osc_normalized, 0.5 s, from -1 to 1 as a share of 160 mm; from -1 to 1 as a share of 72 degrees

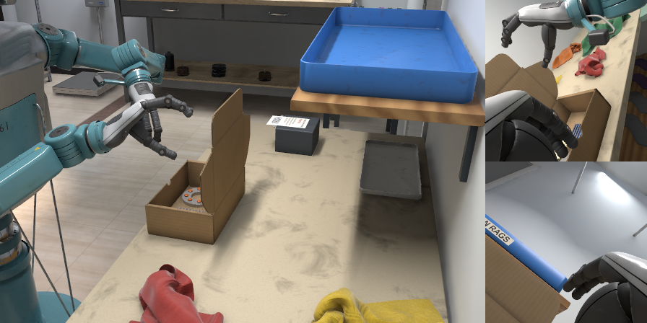R 630 -92 241, 90 23 -37, 35 10 93, 83, tips 15 -3 125, 21 95 126, 4 96 125. L 474 73 139, 12 -15 -98, -74 65 -19, 20, tips 15 -29 125, 21 -64 125, 4 -64 125. Base. Camera 1023 -940 621, -27 86 -43, 96 29 -1

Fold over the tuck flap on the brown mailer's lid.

[0.175, 0.162, 0.065, 0.018, -0.036, -0.011, -0.74, 0.000, 0.000, 0.000, 0.000, 0.000, 0.000, 0.000, 0.000, 0.000, 0.467, 0.422, 0.090, -0.393, 0.095, 0.314, 0.57, 0.000, 0.000, 0.000, 0.000, 0.000, 0.000, 0.000, 0.000, 0.000, 0.000, 0.000, 0.000]
